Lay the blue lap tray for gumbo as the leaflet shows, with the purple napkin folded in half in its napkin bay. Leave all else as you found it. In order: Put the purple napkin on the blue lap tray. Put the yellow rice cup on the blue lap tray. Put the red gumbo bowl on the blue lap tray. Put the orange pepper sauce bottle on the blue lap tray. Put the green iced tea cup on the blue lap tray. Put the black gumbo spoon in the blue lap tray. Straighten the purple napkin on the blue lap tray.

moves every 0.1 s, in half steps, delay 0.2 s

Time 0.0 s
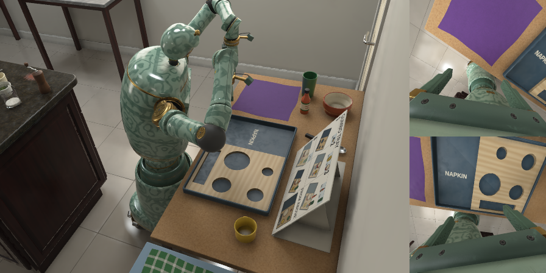C543 R506721520500600500500500400110e492696455 L515734612500600500500500400110e499685681

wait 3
Re498496498 Le500498500
Re496494498 Le500494500
R498500500e496492496 L498502500e500492500
Re494492496 Le500492502
Re494490496 Le500492502
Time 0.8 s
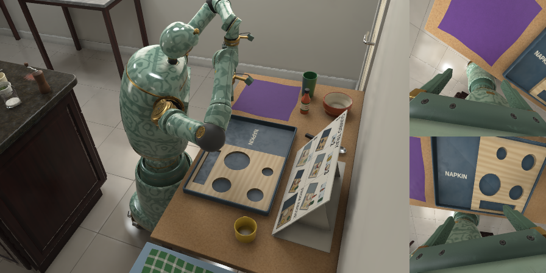C543 R506721520500600500500500400110e491695455 L515734612500600500500500400110e499684681

Re492488496 Le500490500
Re490486496 L500500500e500488500
R498502500e490484496 Le500488500
Re490482496 Le498486500
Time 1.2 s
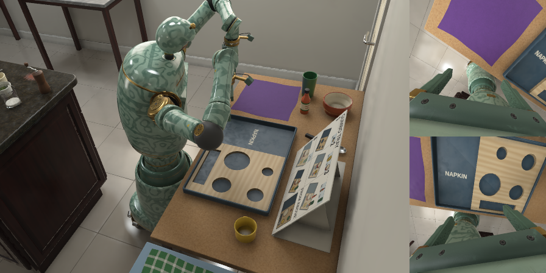C543 R506721520500600500500500400110e490693454 L515735612500600500500500400110e499682681

R498500500e490484496 Le498486500
Re492486496 Le498486500
Re490482496 L500500500e498486500
Re490482496 Le500488500
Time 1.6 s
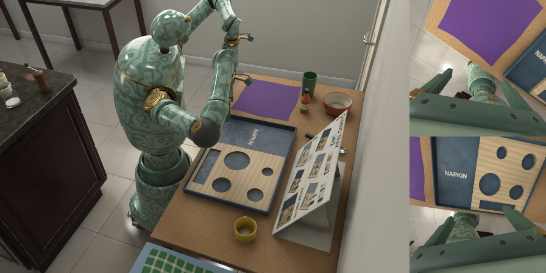C543 R506721520500600500500500400110e487689453 L515735612500600500500500400110e499679681

Re490480496 Le498486500
R498498500e488478496 L498502502e498484500
Re488478496 L498502502e498486500
Re488476498 Le498484498
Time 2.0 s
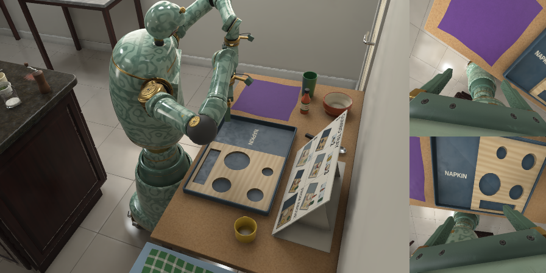C543 R506721520499600500500500400110e485685453 L515735612500600500500500400110e499676681

Re488474498 Le498482498
Re488474498 Le498484498
R498498500e490476498 Le496484496
Re492478500 Le496486496
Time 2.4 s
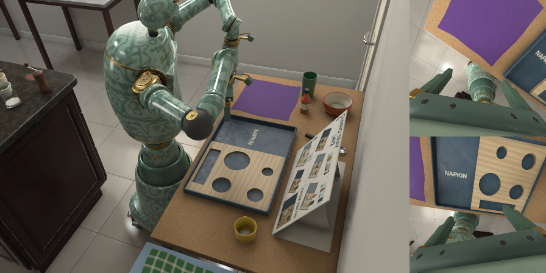C543 R506721520500600500500500400110e483679452 L515735612500600500500500400110e498672681

Re490478500 Le496484496
Re490474500 Le496484496
Re490474500 Le496484496
R498498500e492478500 Le496486496
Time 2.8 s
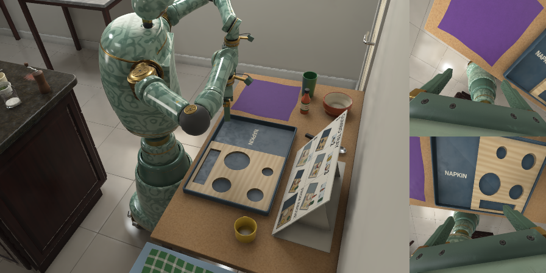C543 R506721520500600500500500400110e481674452 L515735612500600500500500400110e497669680

Re494482500
R500498500e496486500 Le498490498
Re498488500 Le498490498
R500496500e496488500 L500496500e498492498
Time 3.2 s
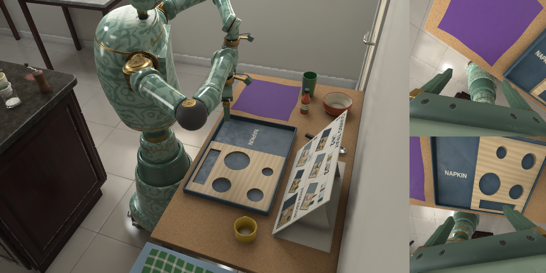C543 R506721520500600500500500400110e479669452 L515735612500600499500499400110e497666679

R498496500e498490502
R498496500 L498496500
hold
hold
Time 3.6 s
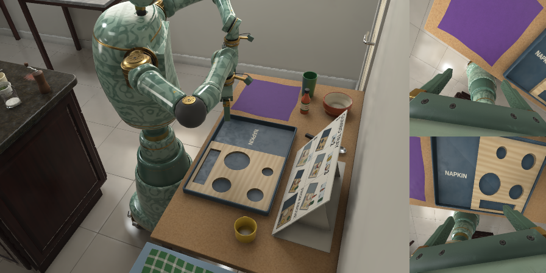C543 R506721520500600500500500400110e479667452 L515735612500600499500499400110e496664679

hold
hold
R508506510500502500497 L498502498502502500500
R523518523500506500490 L496510494502506500490
R542532542500514500500 L491520486500512500500
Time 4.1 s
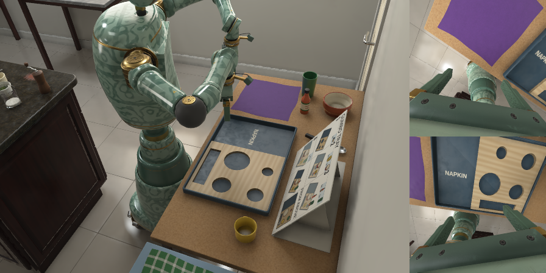C543 R506721520500600500500500400110e479667452 L515734612500600499500499400110e496664679

R554542558500518500492 L487528482500518500490
R563548566500520498500 L487532480500522500500
R565552567500522498492 L485534479500522500492
R565552567500522498500 L483534477500522500500
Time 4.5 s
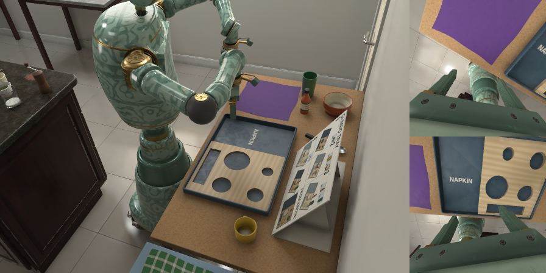C543 R515728529499600500491500400092e488670461 L514739609500600500491500400091e498667677

R565552569500522498492 L483534477500522500492
R565550569500520498500 L485532479500522500500
R565552569502520498492 L485534479500522500492
R565552567502522498500 L485534479500522500500
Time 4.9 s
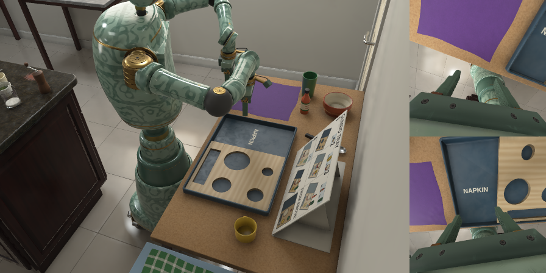C543 R529740544499600499474499403076e500678478 L510746604500600501474501403075e500673672

R567550567500522498494 L485532477500522498494
R563546564500520496500 L487528480498518498500
R552542556500516496500 L489524484498516500500
R538528539502512498500 L492516488500512500500
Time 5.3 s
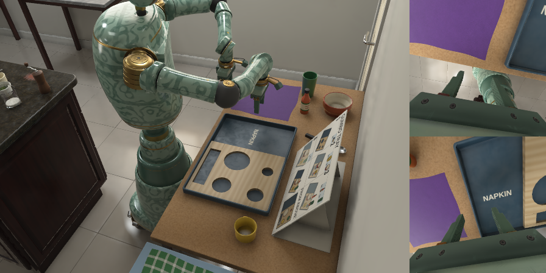C543 R543751560499600499459499409062e506685498 L507754599501600501458501409061e502679667

R523516523502508498500 L494510492500506500500
R510506510
R502502504500500498497
R500500500500500498497
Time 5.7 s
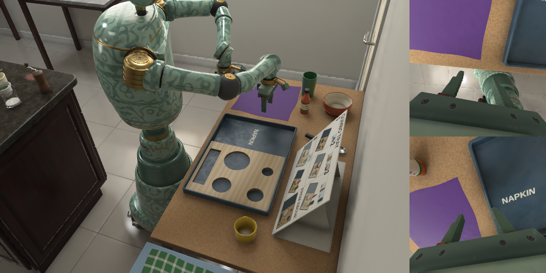C543 R551758569499600500450499413062e507689513 L506758597500600500450501413061e503682664

hold
R500498500
hold
hold
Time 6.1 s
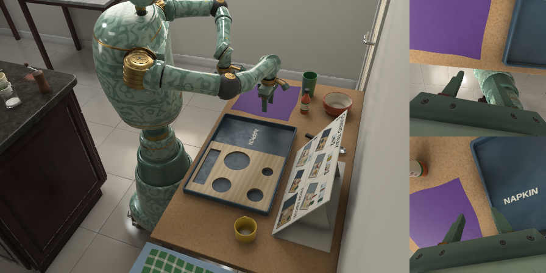C543 R552759569500600500450500413059e507689513 L506758597500600500450500413061e503682665

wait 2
B504502502
B508504505
B512505508
B515507510
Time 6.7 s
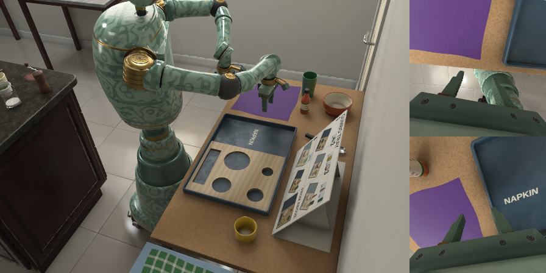C543 R552758570501600500450500413059e508689514 L506758597501600500450501413061e503682665

B518508511
B520509513
B522511514
B524511515
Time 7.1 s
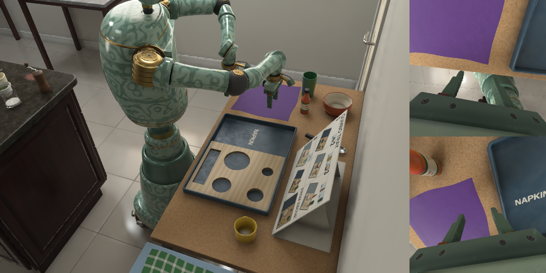C543 R559758577500600500453500412059e516689519 L512758602500600500453500412061e507682670

B524511515
B523511515
B522511514
B521510513
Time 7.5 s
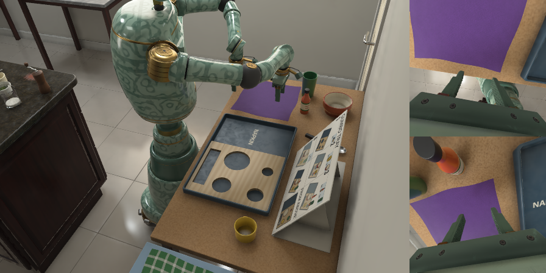C543 R569758588500600500457500410059e528689529 L521758612500600500457500410061e513682679

B519508512
B516507510
B512506508
B508504505
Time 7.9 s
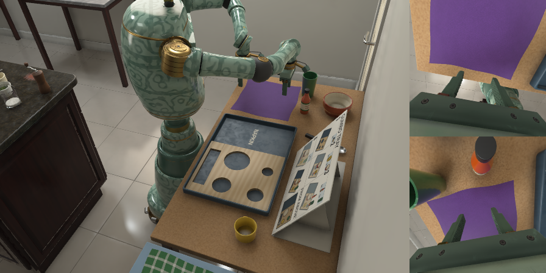C543 R578759599500600500460500408059e540689538 L529758620500600500461500408061e518682687

B504502503
hold
hold
hold
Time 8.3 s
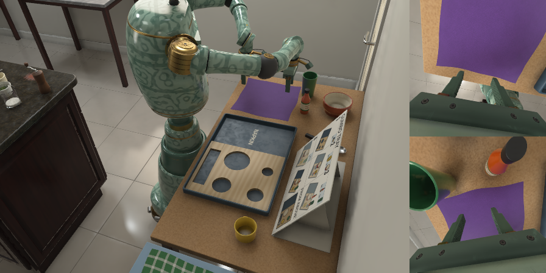C543 R581758603500600500462500407059e544689542 L532758624500600500462500407061e519682691

hold
R498510498 L500510498
R496524496 L502526492
R494544492 L504544488
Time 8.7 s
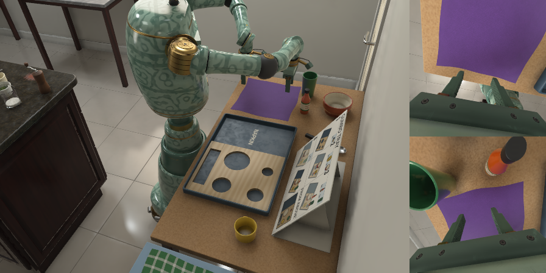C543 R581758603500600500462500407059e544689542 L532758624500600500462500407061e519682691

R494558490 L503558486
R494562492 L503560486
R496554496 L502554492
R498538498500500500500 L500540496
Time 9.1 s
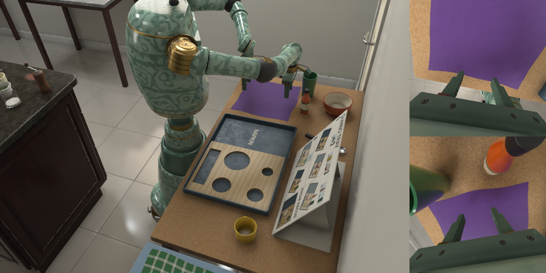C543 R580768602500600500462500407059e542694542 L532768622500600500462500407061e520689688

R498522498 L500524498
R498510498
R500504500 L500502500
hold
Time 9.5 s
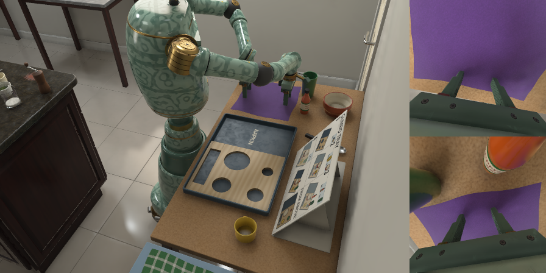C543 R580777601500600500462500407059e540699544 L533777621500600500462500407061e519695685

hold
hold
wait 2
R498496500
hold
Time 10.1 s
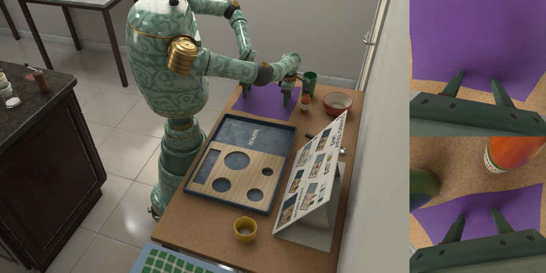C543 R580777601500600500462500407059e540699544 L533777621500600500462500407061e519695685

R500498498
hold
R500500500
R498504500 L498502500
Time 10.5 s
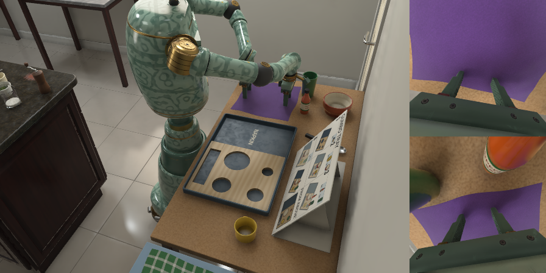C543 R580777601500600500462500408059e540699544 L533777621500600500462500407061e519695685

R498508500 L498508500
R500510500 L498512500
R500512500 L500512500
L500510500500500502497
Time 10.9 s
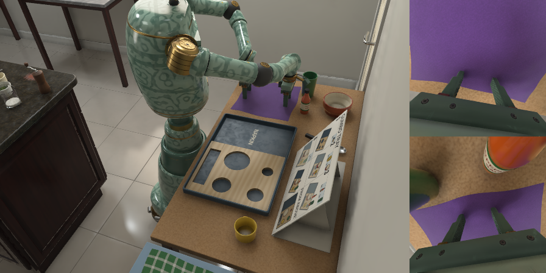C543 R580778601500600500462500407059e540700544 L533778621500600500462500407061e519696685

R500510500
R500508500 L500508500
L500506502
R498508498 L500506502500500500500
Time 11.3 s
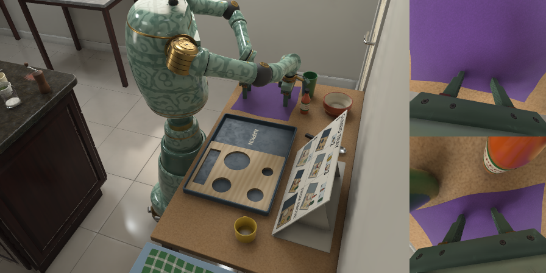C543 R580778601500600500462500407059e540700544 L533778620500600500462499407058e518696685

hold
hold
R500506498500500502490 L500506502500500500490
hold
